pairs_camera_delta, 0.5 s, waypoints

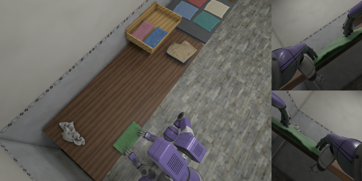R 54 424 1542, -63 -1 78, -62 -60 -51, 66, tips 15 6 124, 21 87 125, 4 88 126, -12 88 122. L -59 555 1481, -48 -18 86, 47 77 43, 66, tips 15 -6 124, 21 -87 125, 4 -87 125, -13 -88 122. Base. Camera 1583, 2 -41 -91

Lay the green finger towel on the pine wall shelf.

R: position x=-9 y=-4 z=+7 rotation rx=+8.4 ry=-14.0 rz=+6.4 grip=-1 thumb thumb_x=+0 thumb_y=+0 thumb_z=+0 index index_x=+0 index_y=+0 index_z=+0 middle middle_x=+0 middle_y=+0 middle_z=+0 ring ring_x=+0 ring_y=+0 ring_z=+0 | L: position x=-9 y=-4 z=+8 rotation rx=+12.9 ry=-10.3 rz=+4.9 index index_x=+0 index_y=+0 index_z=+0 middle middle_x=+0 middle_y=+0 middle_z=+0 ring ring_x=+0 ring_y=+0 ring_z=+0 | base forward=+0 left=+0 turn_left=+0.0
